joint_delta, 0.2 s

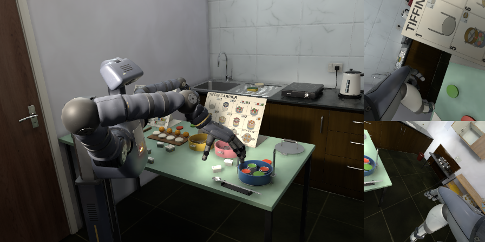R joints -6 130 26 121 105 -56 50, 462 -270 323, 0 0 -100, 100 0 0, 96, tips 15 -12 123, 21 106 124, 4 106 125, -13 107 122, -28 104 102. L joints 82 104 -82 61 82 -51 -17, 291 872 161, -17 29 -94, -87 -49 0, 42, tips 15 -7 124, 15 -86 125, 6 -43 74, -10 -40 66, -21 -39 60. Torso joints 629. Base. Camera 440 -1147 764, -11 94 -33, 99 9 -7

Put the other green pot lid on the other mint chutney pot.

L482489404480556597505499t500500500i500500500m500500499l500500499 B500500500
